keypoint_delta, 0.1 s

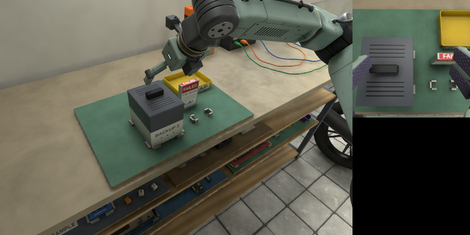R -13 307 508, -33 80 50, 83 0 56, 116. Camera 483, 2 67 74, 100 -3 0

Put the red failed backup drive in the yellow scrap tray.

R535502532501502497501502498
